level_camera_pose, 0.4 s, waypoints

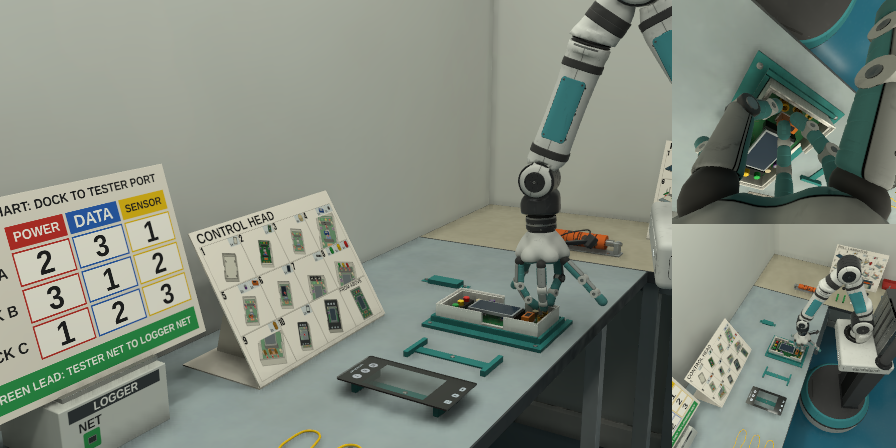R 408 554 1484, 6 100 -7, -81 1 -59, 17, tips 0 -17 147, 112 -37 130, 9 13 147, -10 14 147, -108 -35 134. Base. Camera 616, -1 25 97, 100 3 0
R602639621506600493419501441017t500500500i500500500m500500500r500500500l500500500 B500500500

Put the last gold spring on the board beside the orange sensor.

R594633625505600494417501444028t500495500m503504500r497504500l496499496
